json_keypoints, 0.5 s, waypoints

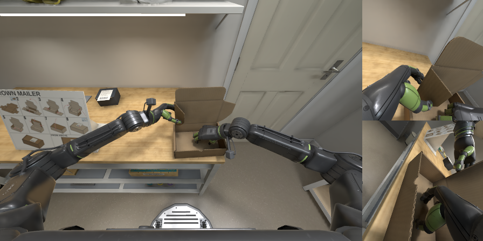R 436 -119 878, 23 -3 -97, 26 97 3, 50, tips 13 16 123, 23 81 125, 6 80 125, -10 40 65, -21 40 58. L 509 13 1000, 7 -84 -54, -100 -8 0, 52, tips 15 -10 125, 23 -76 125, 6 -76 125, -10 -40 67, -21 -39 59. Base. Head 0 48. Camera 96 1 1423, 67 0 -74, 0 -100 0
{"right": {"points": [408.8, -115.5, 994.5, 426.9, -152.5, 876.5, 444.9, -85.2, 878.8], "thumb": [12.7, 15.9, 123.4], "index": [22.8, 81.2, 124.6], "middle": [5.9, 80.0, 125.1], "ring": [-9.6, 40.3, 64.5], "little": [-21.5, 39.7, 58.2]}, "left": {"points": [501.1, 114.0, 1064.9, 473.8, 10.3, 1000.2, 545.0, 16.4, 999.9], "thumb": [15.0, -9.9, 124.5], "index": [23.5, -76.5, 125.2], "middle": [6.2, -76.3, 125.0], "ring": [-10.2, -39.9, 66.8], "little": [-21.1, -38.8, 59.3]}, "base": [0.0, 0.0, 0.000], "head": [-0.002, 0.837]}

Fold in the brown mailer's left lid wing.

{"right": {"points": [409.0, -118.4, 974.8, 424.5, -159.3, 857.6, 442.7, -91.2, 857.5], "thumb": [14.9, 14.5, 124.0], "index": [23.9, 81.6, 125.6], "middle": [5.9, 80.1, 125.1], "ring": [-9.7, 40.2, 63.7], "little": [-21.3, 39.7, 58.3]}, "left": {"points": [509.2, 104.2, 1063.3, 485.3, 1.6, 997.7, 547.9, 6.4, 997.5], "thumb": [15.1, -10.5, 124.6], "index": [23.5, -68.3, 125.2], "middle": [6.2, -67.1, 125.0], "ring": [-10.3, -40.0, 66.4], "little": [-20.8, -38.8, 59.4]}, "base": [0.0, -0.1, 0.000], "head": [-0.006, 0.829]}
